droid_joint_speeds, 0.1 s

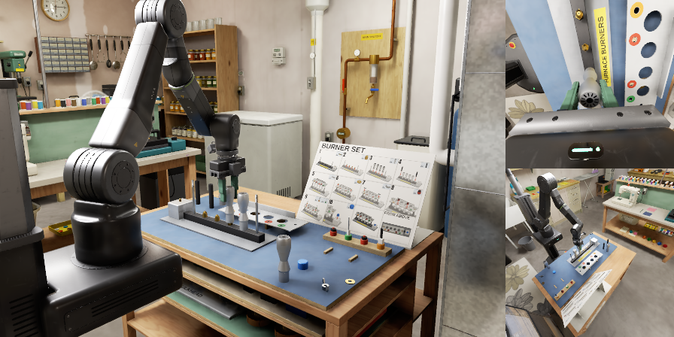R joints -19 43 94 0 43 -67, 520 91 138, 0 0 -100, 100 -6 0, 35. Torso joints 479. Base. Camera -365 -853 524, 71 67 -22, 68 -73 -2

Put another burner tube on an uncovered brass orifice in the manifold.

[-0.01, 0.04, 0.03, 0.00, -0.07, 0.01, 0.73, 0.000, 0.000, 0.000, 0.00]
